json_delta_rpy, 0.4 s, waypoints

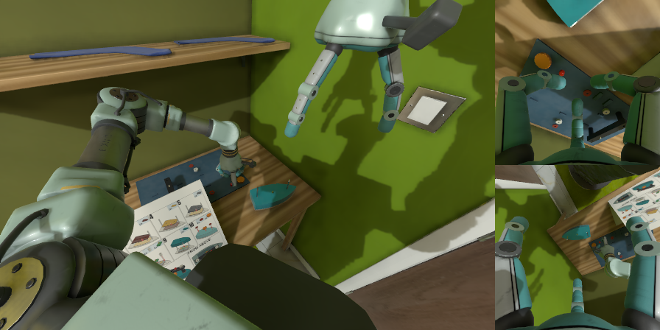R 383 24 537, 0 0 -100, 0 100 0, 142, tips 0 -82 147, 71 41 147, -71 41 147. L 502 294 118, 2 0 -100, -80 -60 -2, 38, tips 0 29 133, 23 -14 133, -23 -13 133. Base. Camera 100 37 664, 65 30 -70, 42 -91 0

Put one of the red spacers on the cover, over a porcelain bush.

{"right": {"position": {"x": 0.1, "y": -0.1, "z": -0.4}, "rotation": {"roll": 0.0, "pitch": -0.1, "yaw": 0.0}}, "left": {"position": {"x": -27.5, "y": 61.4, "z": -29.1}, "rotation": {"roll": 0.3, "pitch": -1.6, "yaw": -1.7}, "grip": 0.26, "thumb": {"thumb_x": 0.0, "thumb_y": -0.4, "thumb_z": 0.2}, "index": {"index_x": -1.1, "index_y": 0.4, "index_z": 0.0}, "middle": {"middle_x": 1.0, "middle_y": 0.2, "middle_z": 0.0}}, "base": {"forward": -0.3, "left": 0.1, "turn_left": 0.0}}
